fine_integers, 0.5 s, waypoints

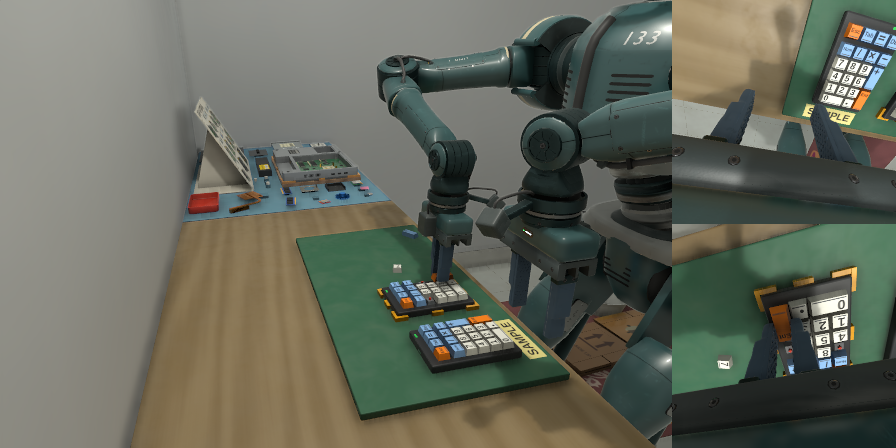R 364 -38 51, 5 0 -100, 1 100 0, 16. L 372 235 134, 0 0 -100, -1 -100 0, 60. Base. Camera 709 652 447, -20 -91 -37, -97 23 -3
36384,-3820,5063,141,30932,65,1570,37170,23472,13448,-31406,120,20,6005,0,0,0

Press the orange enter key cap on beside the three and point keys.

36055,-3797,5201,149,31196,59,3070,37172,23470,13450,-31406,121,18,6005,14,4,1
